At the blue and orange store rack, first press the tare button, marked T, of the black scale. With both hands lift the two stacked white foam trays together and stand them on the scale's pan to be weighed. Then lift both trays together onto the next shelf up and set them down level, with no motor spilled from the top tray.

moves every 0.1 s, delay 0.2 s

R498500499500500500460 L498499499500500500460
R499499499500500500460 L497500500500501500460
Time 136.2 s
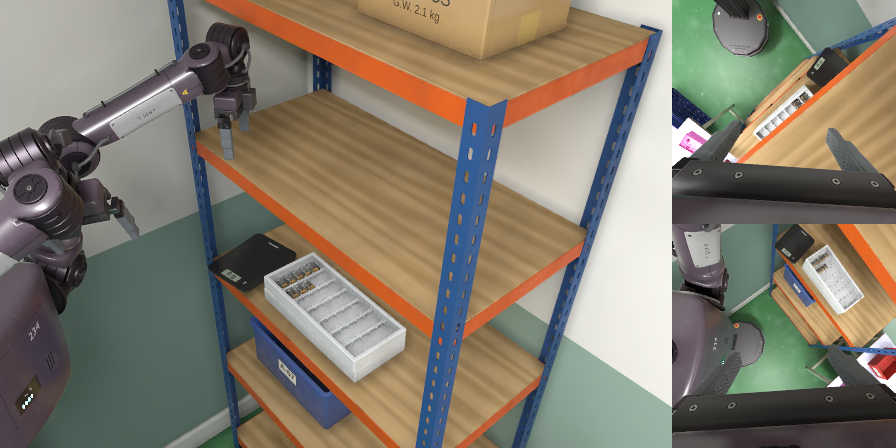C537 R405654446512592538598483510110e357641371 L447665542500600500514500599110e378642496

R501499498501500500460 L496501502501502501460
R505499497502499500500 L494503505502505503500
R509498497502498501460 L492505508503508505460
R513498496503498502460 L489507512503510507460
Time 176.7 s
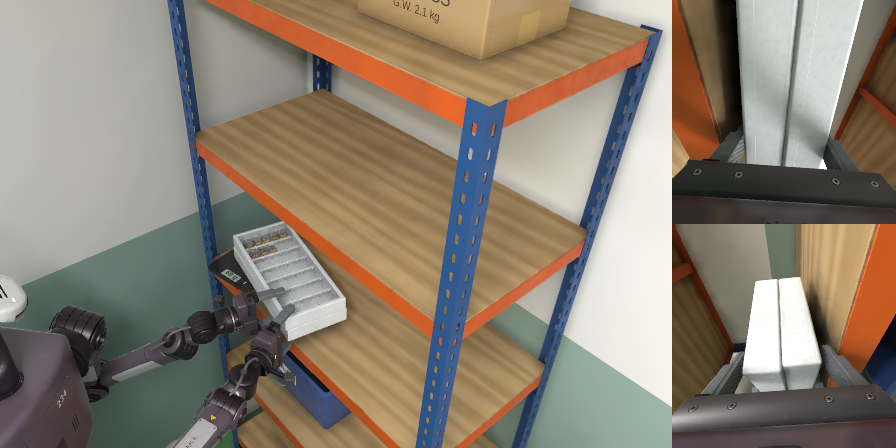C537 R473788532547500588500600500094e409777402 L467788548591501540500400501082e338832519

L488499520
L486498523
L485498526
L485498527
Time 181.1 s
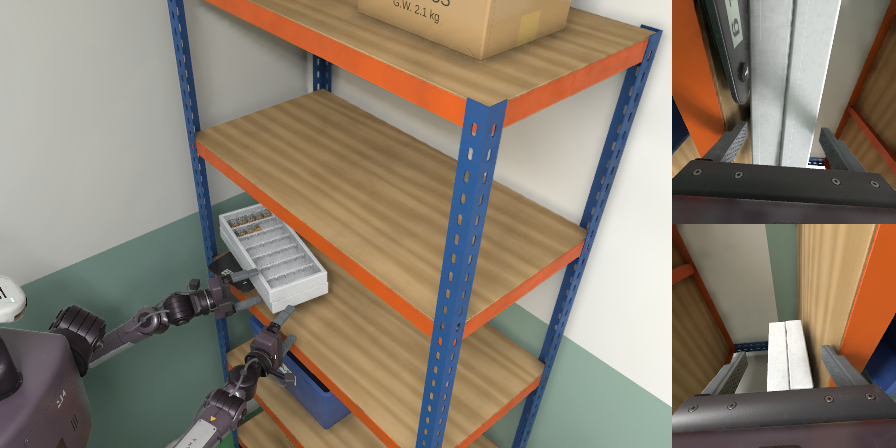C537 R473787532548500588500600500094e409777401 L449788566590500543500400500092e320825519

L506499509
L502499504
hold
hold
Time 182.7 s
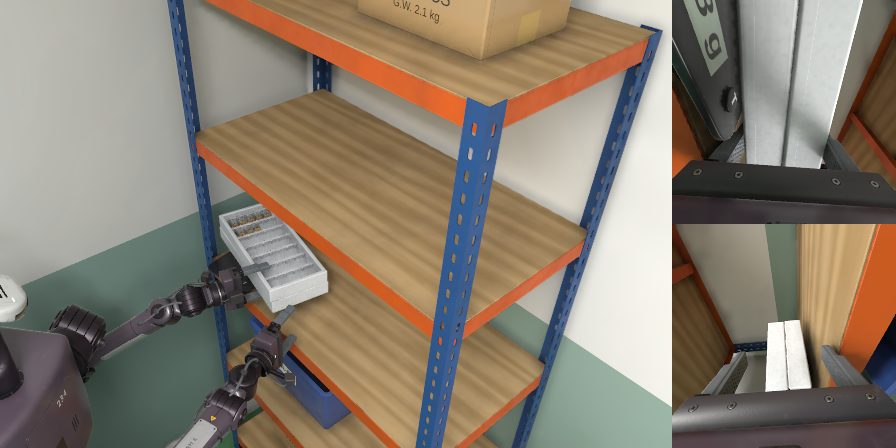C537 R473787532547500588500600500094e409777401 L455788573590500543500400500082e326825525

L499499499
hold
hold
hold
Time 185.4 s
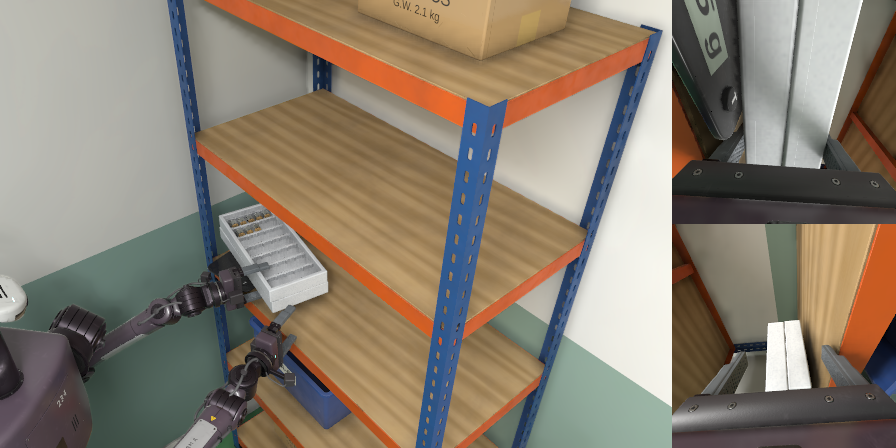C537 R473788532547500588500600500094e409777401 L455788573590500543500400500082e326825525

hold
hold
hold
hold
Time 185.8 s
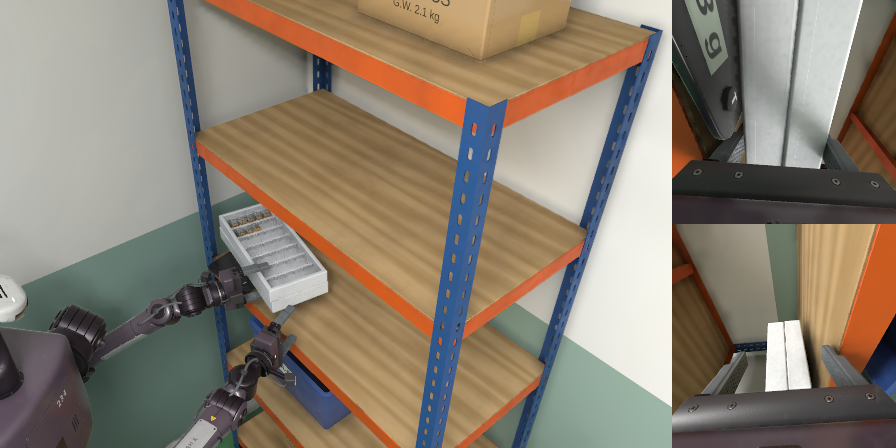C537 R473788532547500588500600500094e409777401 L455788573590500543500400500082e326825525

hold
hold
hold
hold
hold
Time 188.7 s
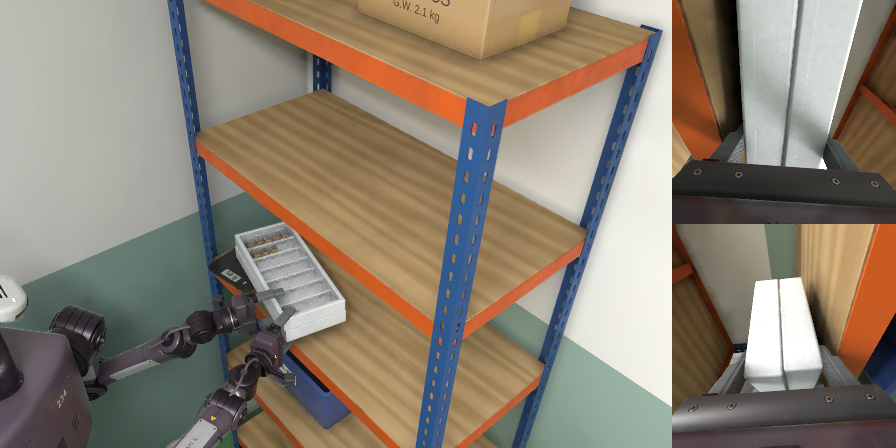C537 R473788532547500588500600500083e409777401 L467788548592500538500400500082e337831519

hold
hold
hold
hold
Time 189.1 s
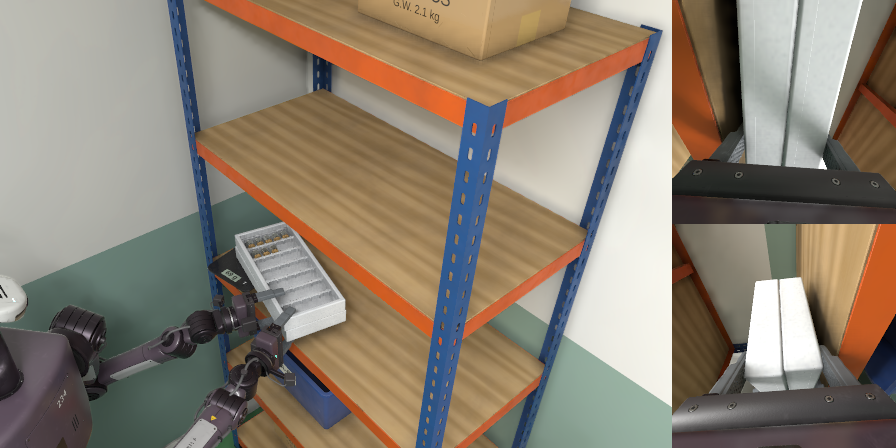C537 R473788532547500588500600500082e409777401 L467788548592500538500400500082e337831519

hold
hold
hold
hold
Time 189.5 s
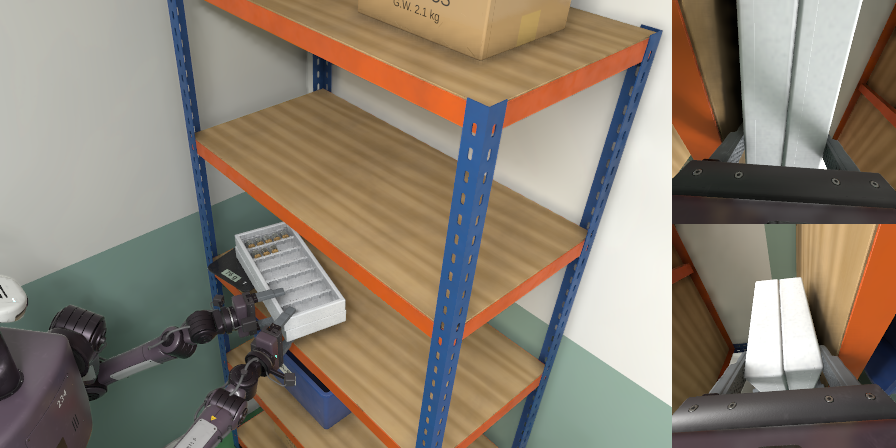C537 R473788532547500588500600500082e409777401 L467788548592500538500400500082e337831519

hold
hold
hold
hold
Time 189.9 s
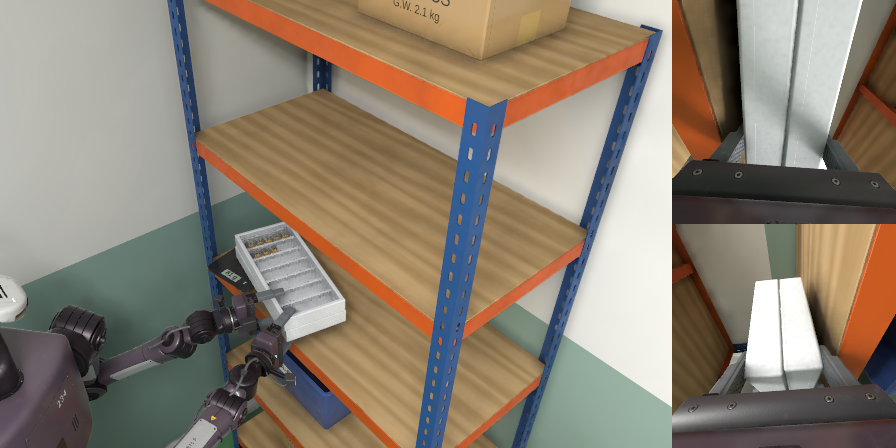C537 R473788532547500588500600500082e409777401 L467788548592500538500400500082e337831519

hold
hold
hold
hold
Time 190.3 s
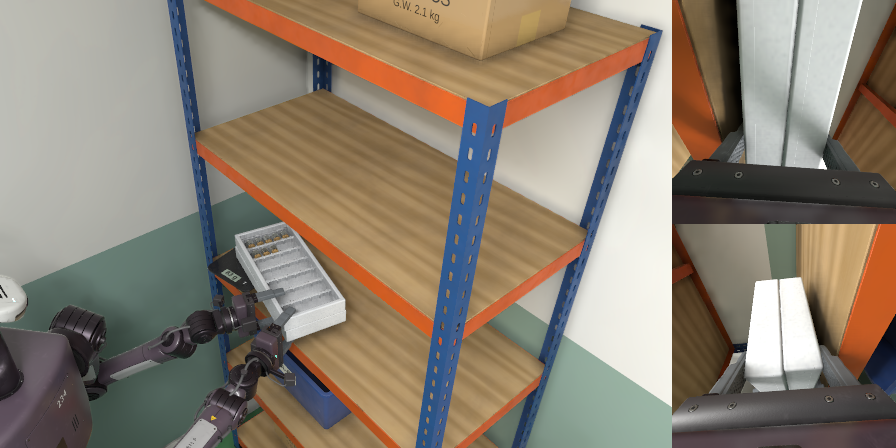C537 R473788532547500588500600500082e409777401 L467788548592500538500400500082e337831519

hold
hold
hold
hold
hold
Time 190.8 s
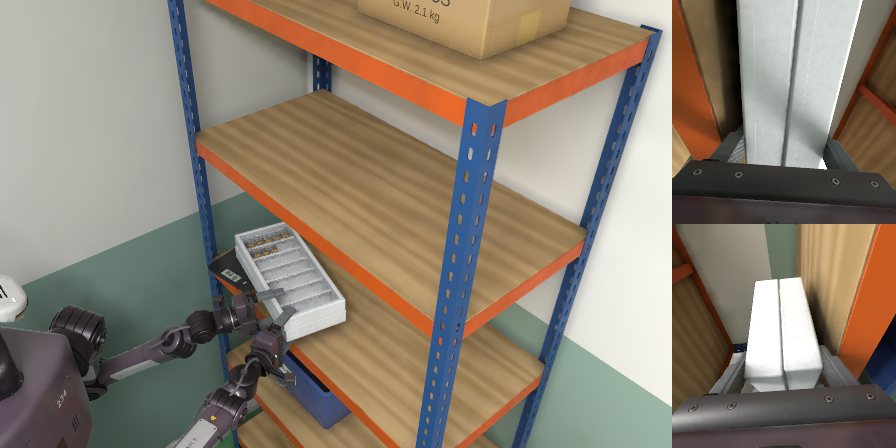C537 R473788532547500588500600500082e409777401 L467788548592500538500400500082e337831519

hold
hold
hold
hold
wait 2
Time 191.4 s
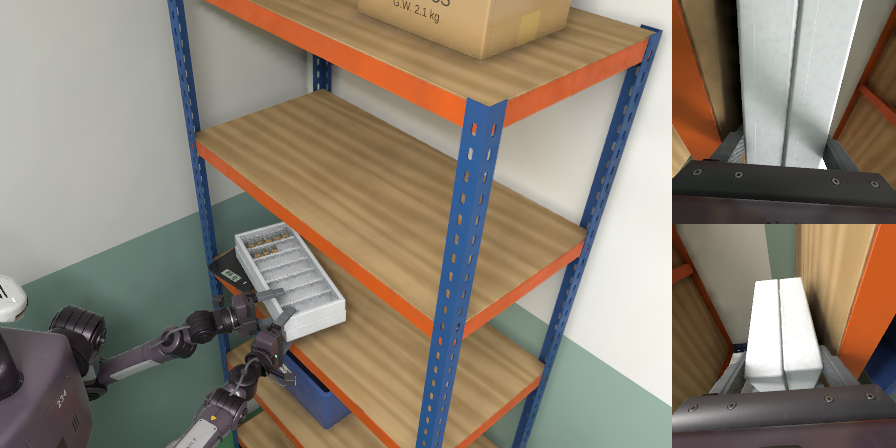C537 R473788532547500588500600500082e409777401 L467788548592500538500400500082e337831519

hold
hold
hold
hold
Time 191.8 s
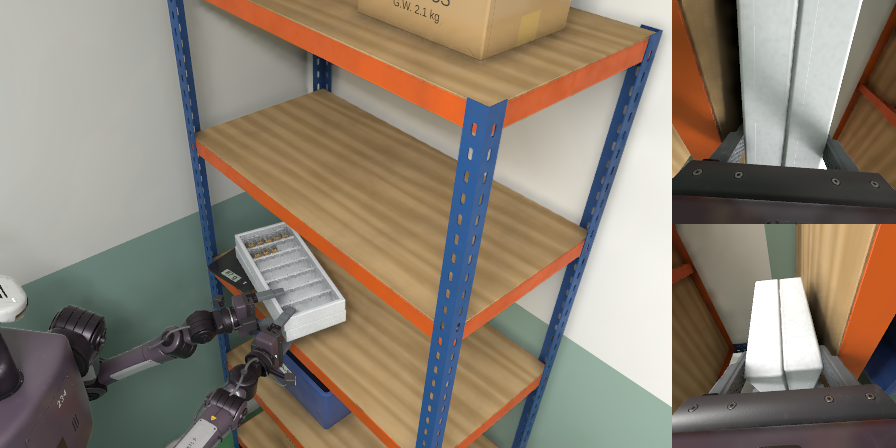C537 R473788532547500588500600500082e409777401 L467788548592500538500400500082e337831519

hold
hold
hold
hold
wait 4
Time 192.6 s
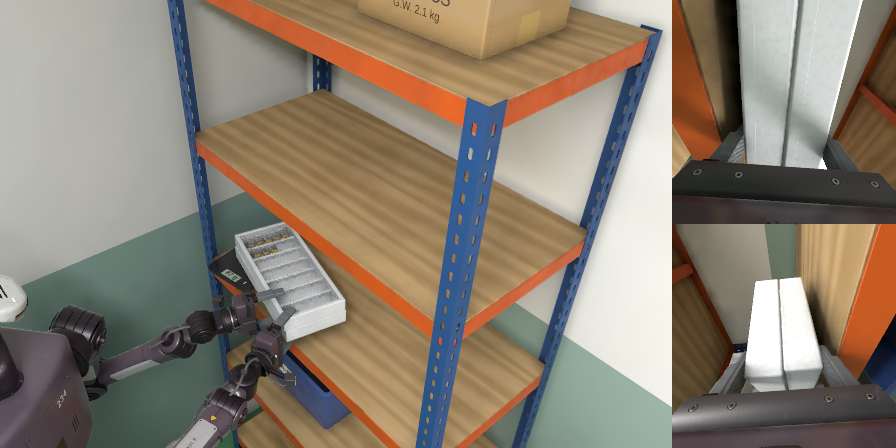C537 R473788532547500588500600500082e409777401 L467788548592500538500400500082e337831519

hold
hold
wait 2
R498496499 L499496499
R499493498 L499493499
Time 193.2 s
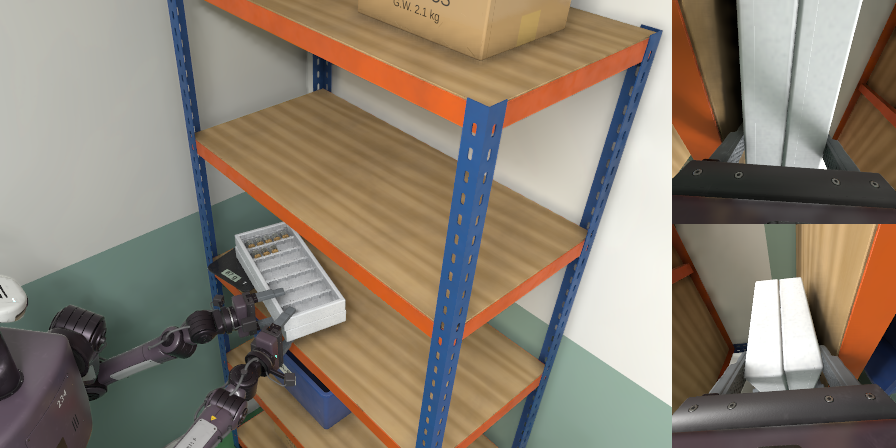C537 R473788532547500588500600500082e409777401 L467788548592500538500400500082e337831519

R499488498 L500487499
R502484496501501500500 L503484497501501500500
R508485489501503500500 L511485490501503500500
R516488481501505500500 L519487482501506500500
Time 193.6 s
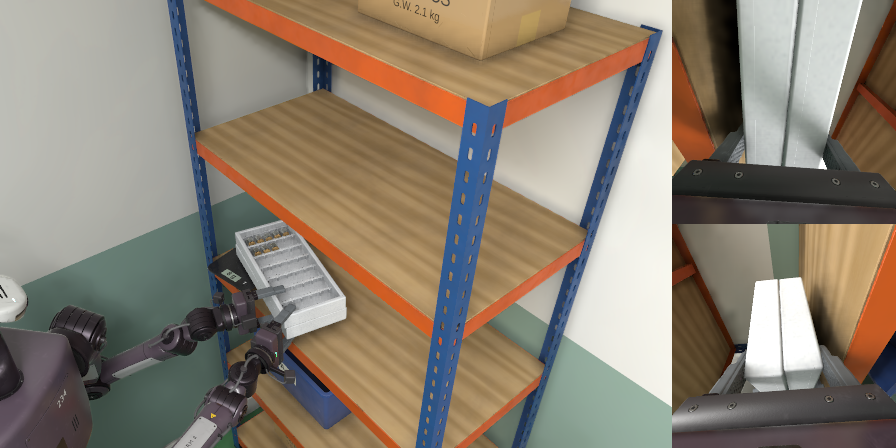C537 R474784531548500588500600500082e410776401 L467784547592500538500400501082e339831520

R522488472501507500500 L527487475501508500500
R526486466501509499500 L532486468501510499500
R526483462500510499500 L532483464501510499500
R524479459500510500500 L529478461501510500500e542497502
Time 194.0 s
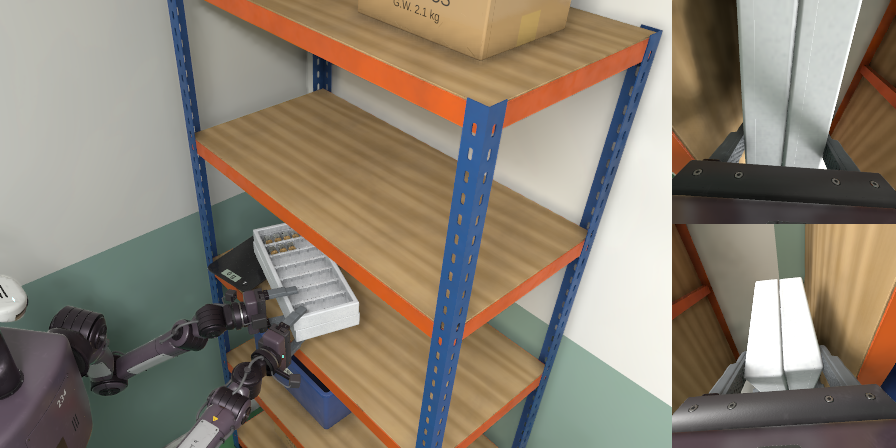C537 R482779522556500583500600500082e411774396 L478779539596500529500400501082e349831524

R520476457501509500500e502489474 L525475459501510500500
R517475456501509500500e501487473 L522474457501510499500
R514474456501508500500 L519473457501510500500
R511473455501507500500 L515472456501509500500
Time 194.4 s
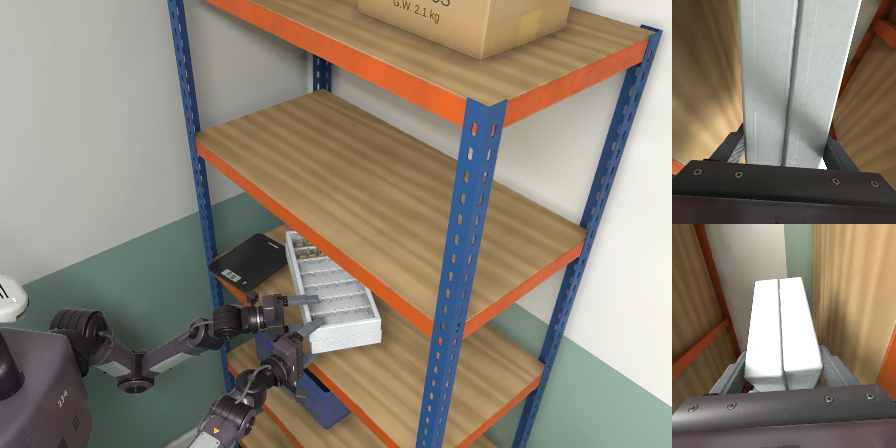C537 R493770504568500573500600500082e412770385 L491770521599500515500400501082e367830525

R507472454501507499500 L510472455501508499500
R503472453500507499500 L507472454501508499500
R500473454500506500500 L503472455501507499500e530489486
R498475457501505500500 L499474457501506499500e527489486
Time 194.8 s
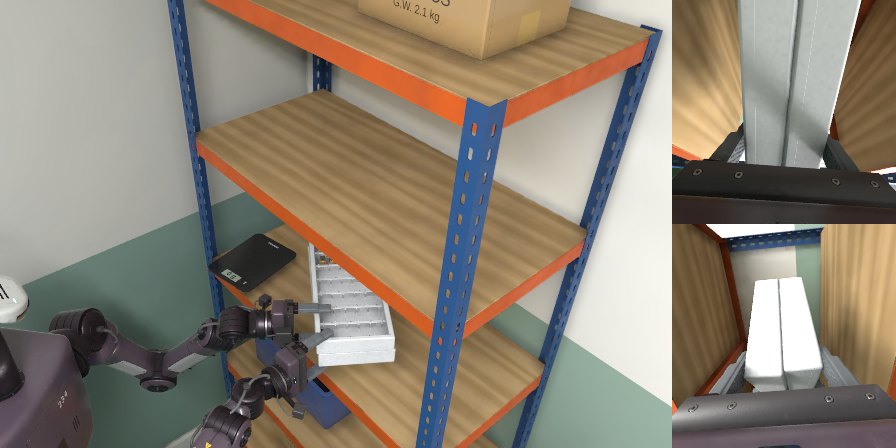C537 R498758484577500564500600500082e411765372 L498759502600500502500400501082e383825523

R496479463501503500500 L497478463501505499500e522489491
R495483470501503500500 L496483471501505499500e516491493
R496488480 L496488481e510494494
R497493488 L496492489e506497495
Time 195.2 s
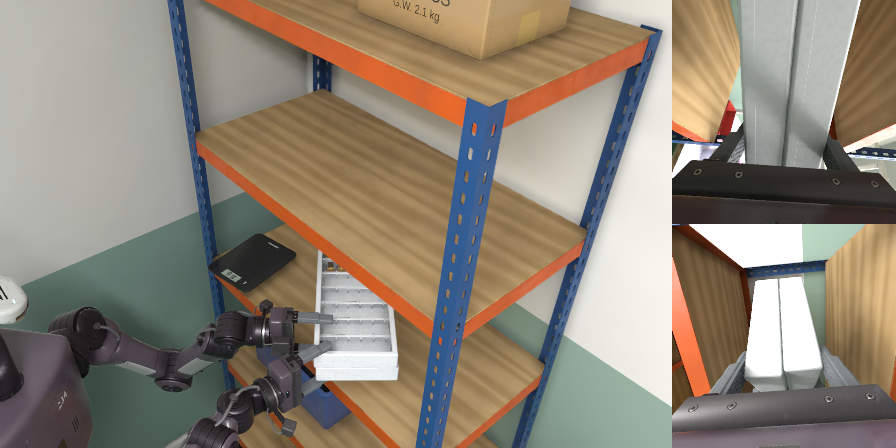C537 R497748467581500558500600500082e408761358 L498749484600500495500400501082e396820519

R499496494 L497496495e503499496
L498498498e500501497
Le499502497
R499499499 Le499502498
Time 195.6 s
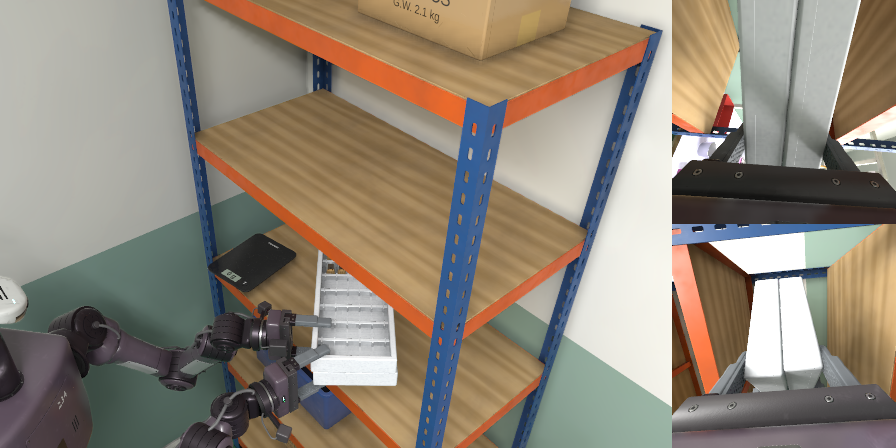C537 R496746463582500557500600500082e406760354 L497746480600500494500400500082e399818518

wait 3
R498497495501500500500 L497497496501502499500
R496495490501501500500 L495494491
R493491482501501500500 L492490483501502499500
R489487474501502500500e490493481 L489487474501502499500
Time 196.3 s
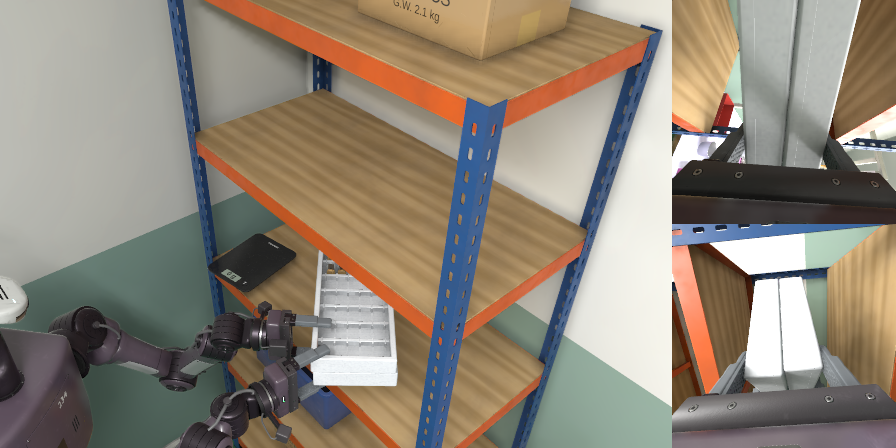C537 R496746462582500557500600500082e406760354 L497746479600500493500400501082e399818517

R485484464501502500500e484492473 L485484465501503500500
R481483458500503500500e480497470 L481482458501504500500
R477484454501503500500e477501468 L477483455501505499500
R474487453501503500500e471501466 L475486453501505499500
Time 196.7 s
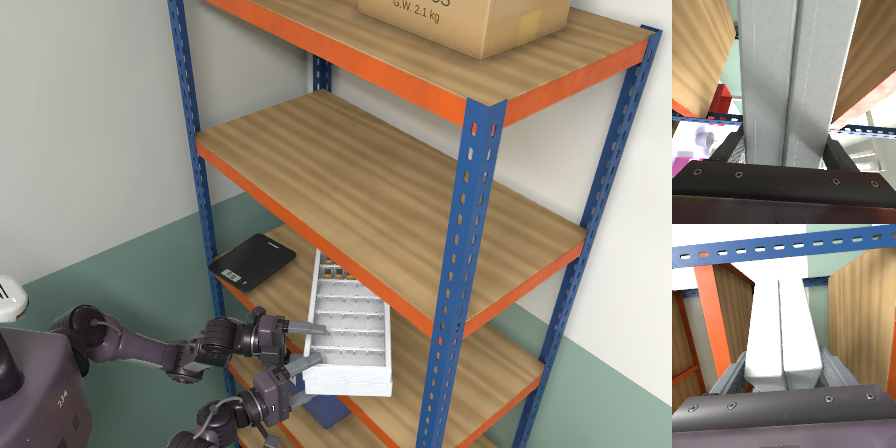C537 R491741452584500555500600500082e401757345 L494741469600500490501400500082e405811519

R473490453500503500500e466499466 L473488454501504499500
R471491454500503500500 L471491454500504499500
R470494454500503500500 L470493455501504499500
R471495454501503500500 L470495455501504500500
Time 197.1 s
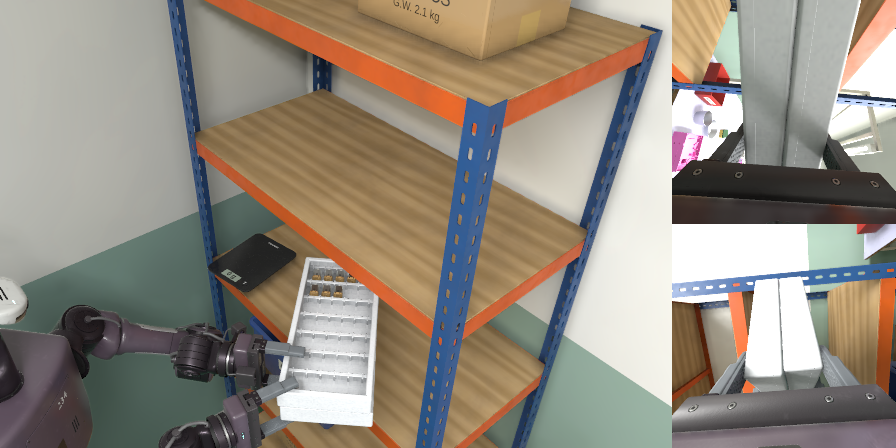C537 R481735432586500551500600500082e388757330 L484736449599500485500400500082e416795522

R472496454 L471495455501503500500
R473496454 L471496455
R475497457500501500500 L473496459
R478495463 L476495465
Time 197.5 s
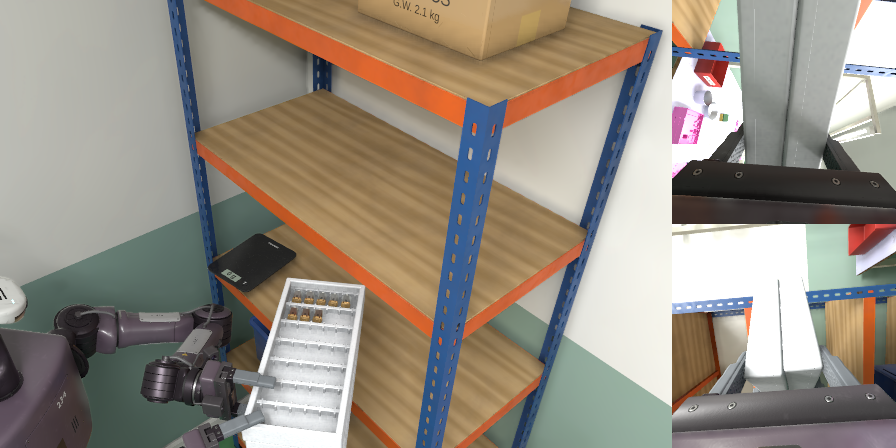C537 R468733412588500548501600500082e368758317 L471733429598500482500400500082e425775517

R485492473 L483491475
R493486482500500501500 L491485484501500500500
R504474490500497501500 L500474492501497500500
R513463495500493500500e519492504 L506462497501494499500
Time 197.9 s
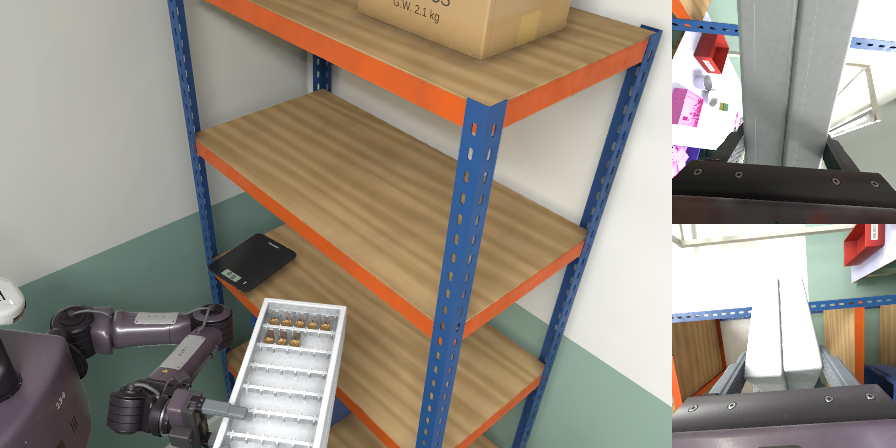C537 R458730395588499547501600500082e349758312 L462731412598500481500400500082e429763503

R518456500501491500500e528486507 L509455503501491499500
R519452506501490500500e537485511 L510451508501490499500
R519450511501489500500e542482516 L509450512501489499500
R518450514501489500500 L508450515501489499500
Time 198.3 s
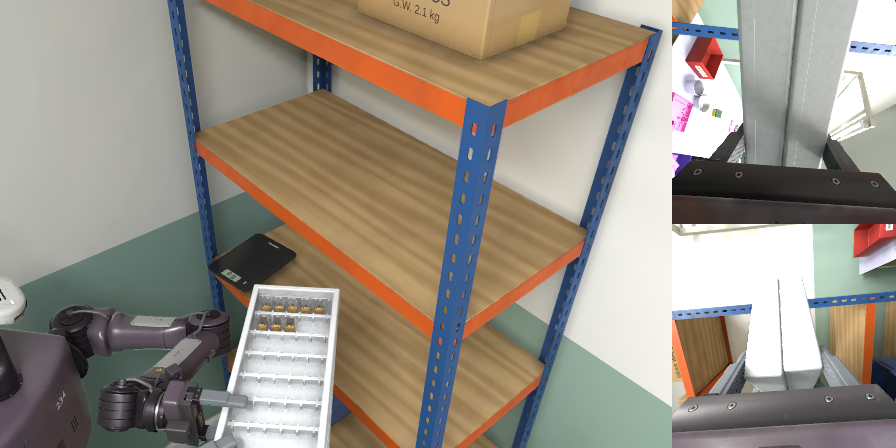C537 R462716393583500556500600500082e355755313 L464716410600501491501400500082e429756493

R517451517501489499500 L507450518501489499500
R516453520501489499500 L506452520501489499500
R513454522501490500500 L504454521501489499500
R511458524501490500500 L502457524500490500500
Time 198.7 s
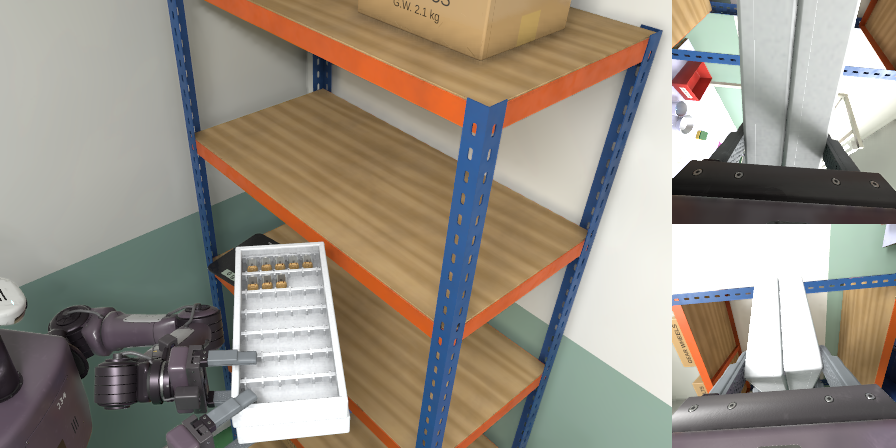C537 R470695398571501570500600499082e372745321 L469695416600500509500400500082e426743485

R512468533501492500500 L504468532501491500500
R515480542501494500500 L508479541501493499500
R518490549501496500500 L512490549500495499500
R518496552501497500500 L513496552500496500500
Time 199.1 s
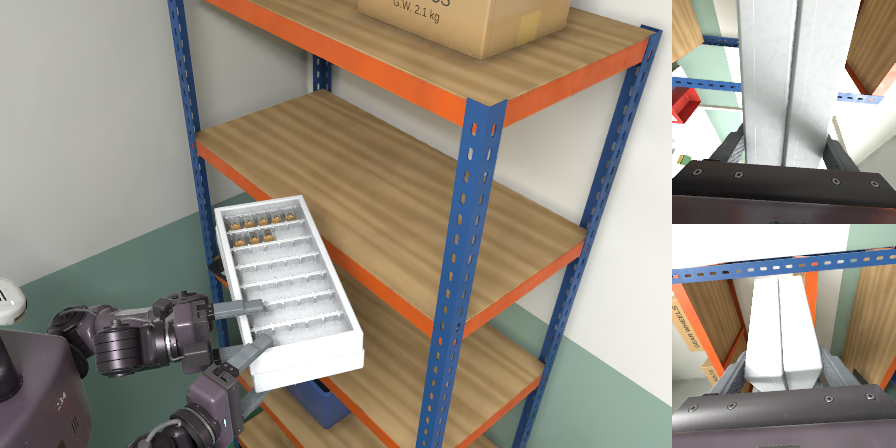C537 R476677409558501581500600499082e385731335 L472678426597500525500400500082e422733484

R516499552501498500500 L511499552501497500500
R513500551501498500500 L509500551501497500500
R512501551502499500500 L508501550501497500500
R512502551502499500500 L508501551501497500500
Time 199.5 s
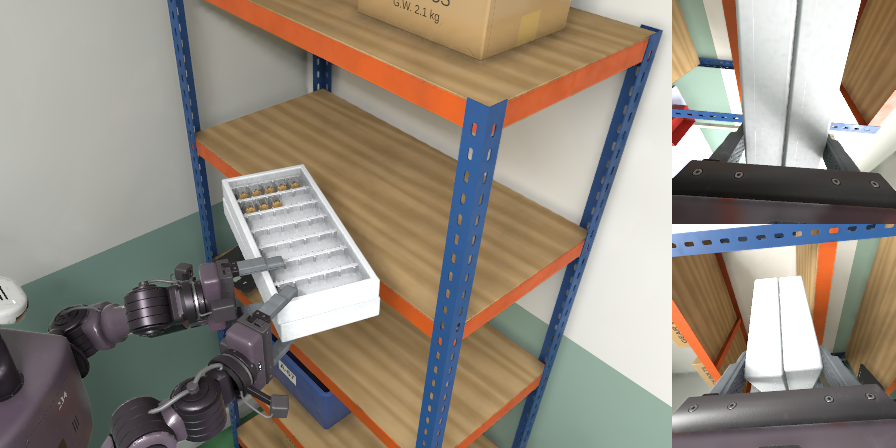C537 R483675432553501585500600499082e394725351 L479675448595500531500400500082e425736497

R511503552501499500500 L508503551500496500500
R511504552501499500500 L508504552e497517531
R509505551501499500500 L507505551500497499500
R507506550501499500500 L505505550500497499500
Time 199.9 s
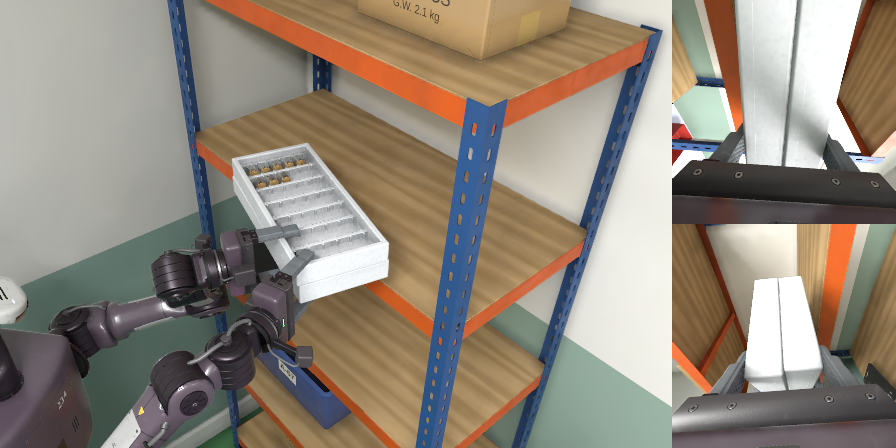C537 R489676455549501587500600499082e399722368 L483676471594500535500400500082e426744511

R505507545502499500500 L503506545501497500500
R503507539 L502507539
R503509525501500500500 L501509526500498499500
R502511513501499500500 L501511513500497500500
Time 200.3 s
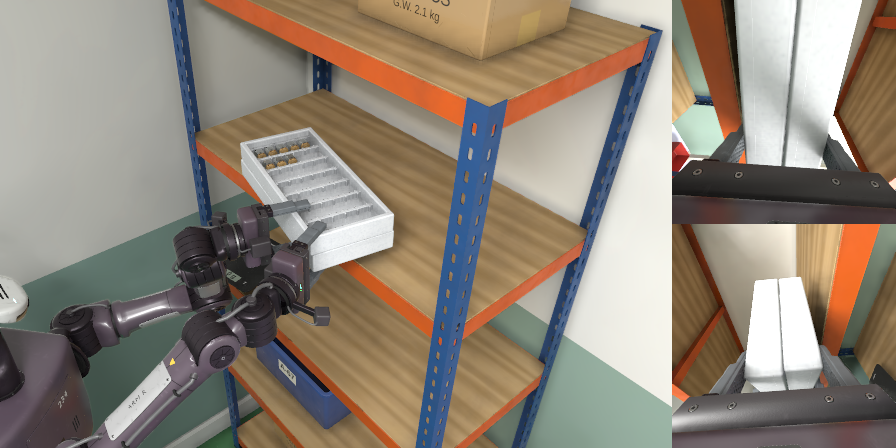C537 R493679478546501589500600499082e401720388 L487680494593500538500400500082e424753523

R502511503 L501510503
R502509499 L501508499
R501505498 L500505499
R499503499 L499502500500499500500
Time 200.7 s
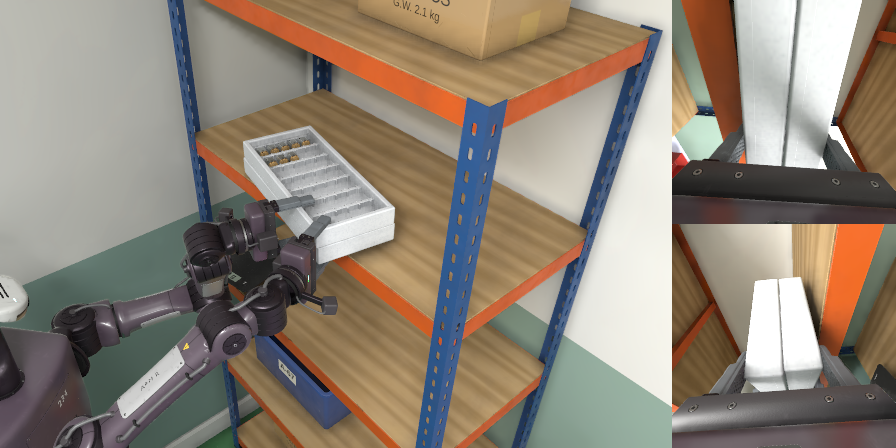C537 R495684486544501590500600499082e401722396 L488685502592500540500400500082e423759528

L498500500
hold
R498499499
hold
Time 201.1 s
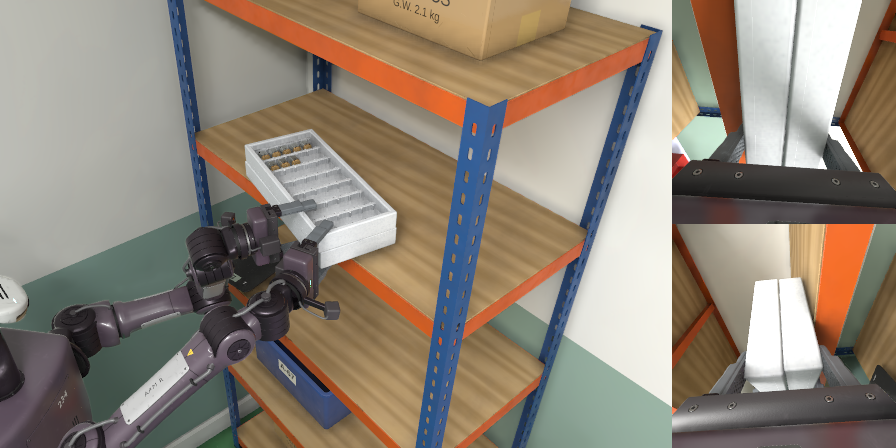C537 R496686486545501590500600500082e402723395 L489686502592500540500400500082e422760528

L498499499
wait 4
R497499499
hold
hold
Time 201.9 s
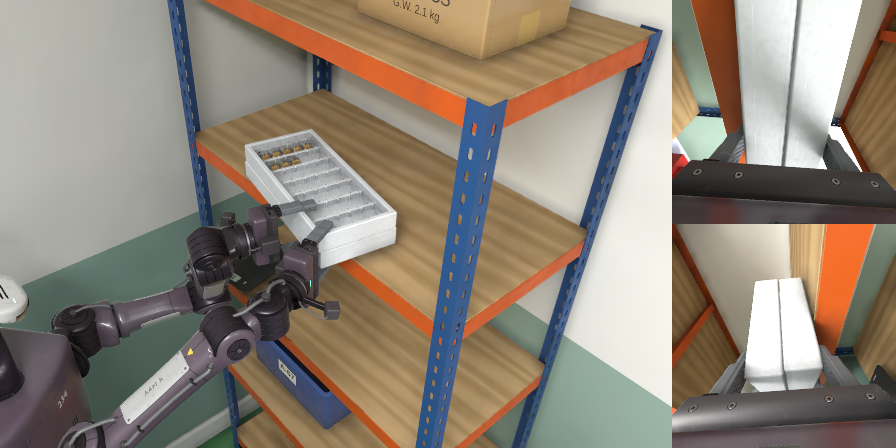C537 R496686486545501590500600499082e402723396 L489686502592500540500400500082e422760529

hold
hold
R498500499 L498500499
R498501499501500500528 L498501499500499499528
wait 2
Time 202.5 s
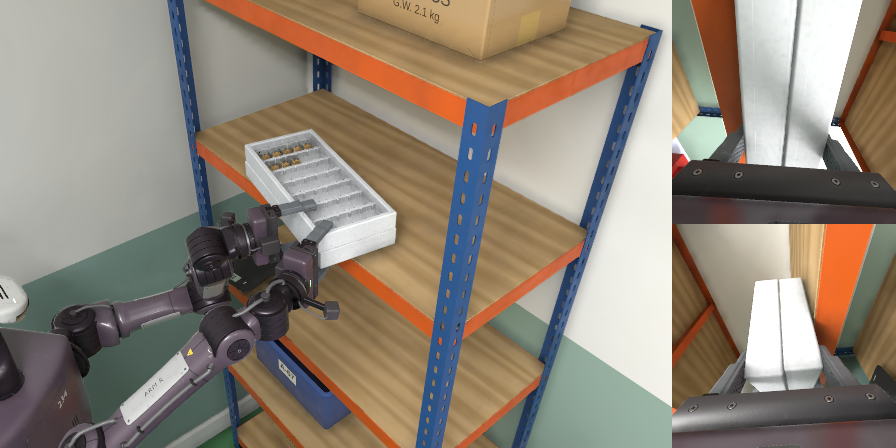C537 R496686486545501589500600500082e402724395 L489687502592500540500400500082e422760529

R497499498
hold
hold
R497500497 L498499498
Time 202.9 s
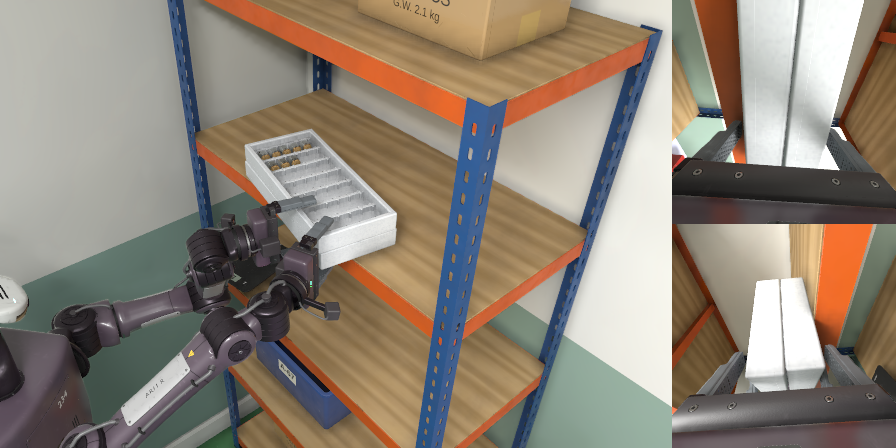C537 R496686487545500589500600500109e402724395 L489687502591500541500400500110e422760529

R495500492 L491499496
R492500485 L482498492
R488500476 L474498490
R486500470 L470497492
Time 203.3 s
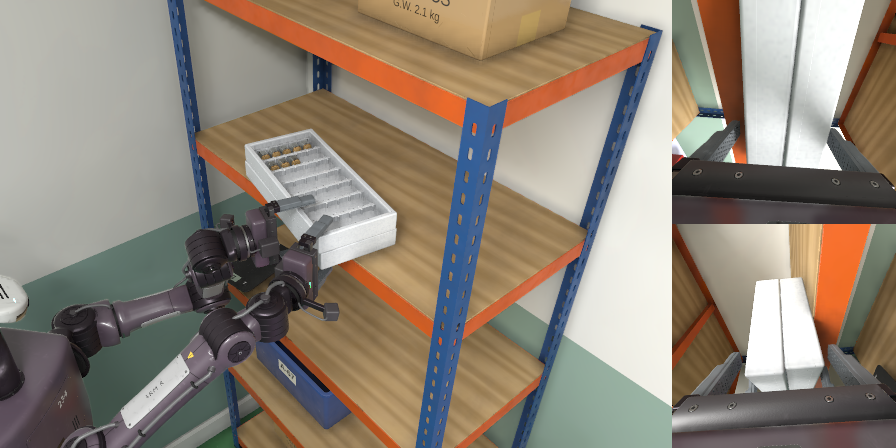C537 R496687486545500589500600500110e403724392 L488687502591500541500400500110e422760530

R485499468e500506463 L472492499
R485499468 L477487507
R486500470 L484483513
R487500473 L491481516
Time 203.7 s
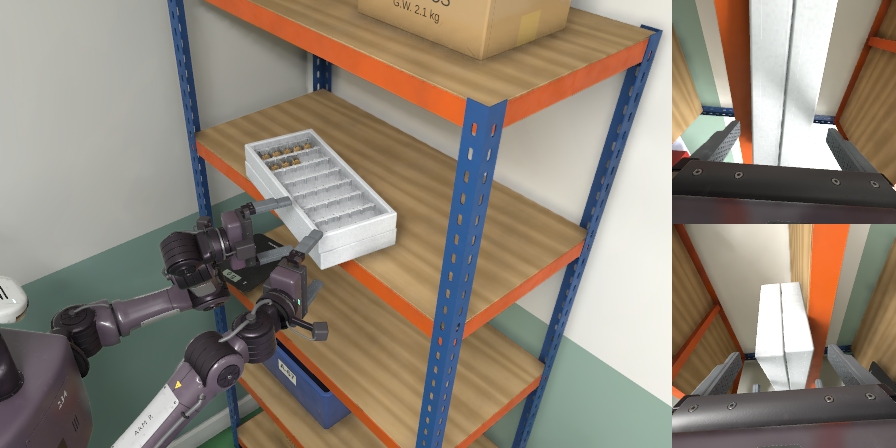C537 R491686473545500589500600501110e404727376 L476685500591499541499400500110e421758530

R489500477 L498484516
R492500481 L503489514
R494499488 L506494511
R495499493 L509497509
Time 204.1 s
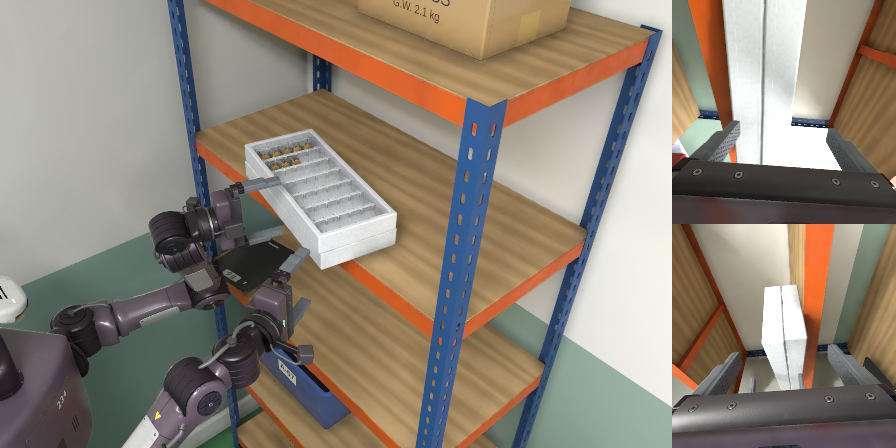C537 R485687462545500589500600500110e402730363 L472678506591500541500400500110e422756529

L511499508
L514499507
L516499507
L517499507500500500500
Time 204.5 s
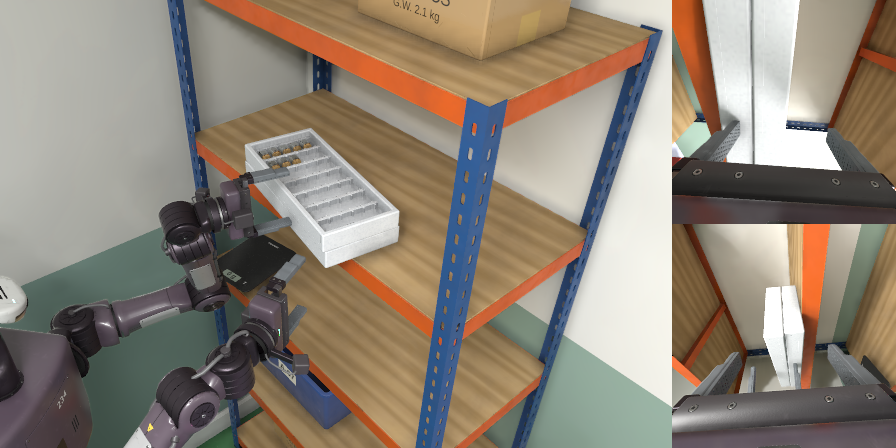C537 R484687458545500589500600500110e401731360 L477677511591500541500400500110e422757529

R498499499 L517499507
L516499506
L512499504
L508499503
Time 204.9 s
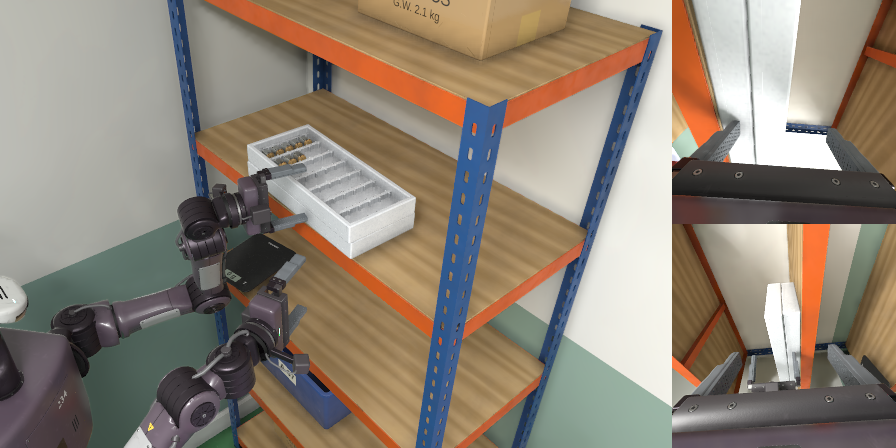C537 R484687458545500589500600500110e401731360 L485677515591500541500400500110e422758528

L504499502
hold
hold
hold
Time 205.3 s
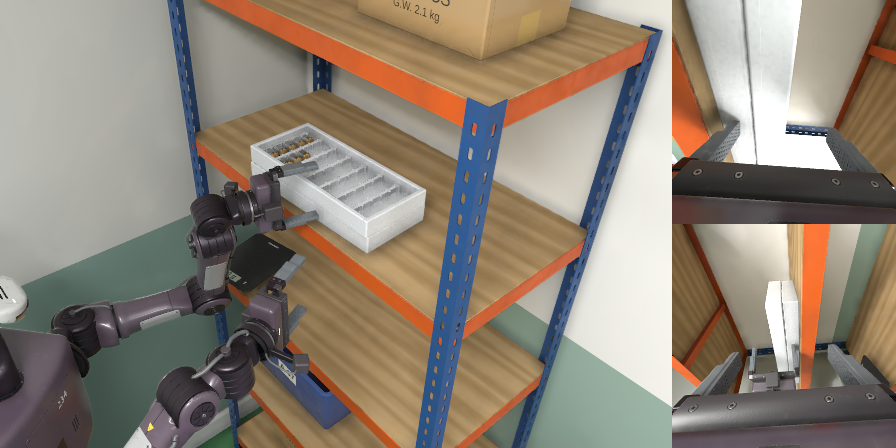C537 R484687458545500589500600500110e401731360 L490677517591500541500400500110e423759527

L491498488500502500500
L483497476500505500500
L477495468500506500500
L475495464500507500500
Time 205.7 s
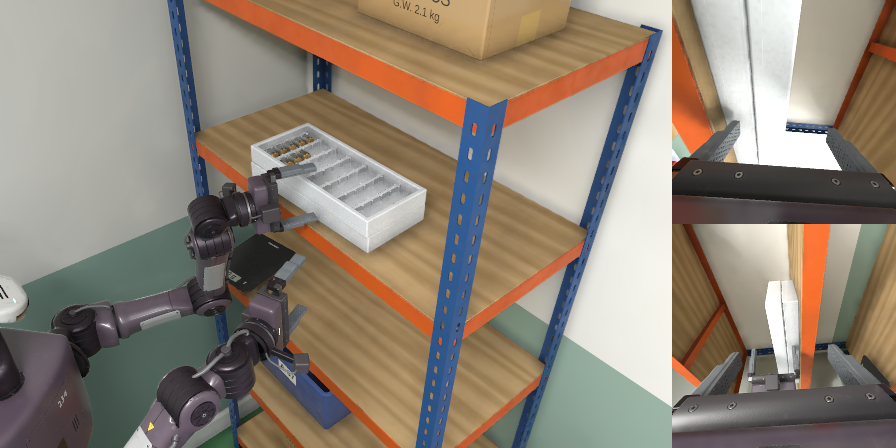C537 R484687458545500589500600500110e401731360 L488677514592500539500400500110e423759527

L474496463500508500500
L474496464500507500500
L477496468500506500500e503493487
L481497474500505500500e502494490
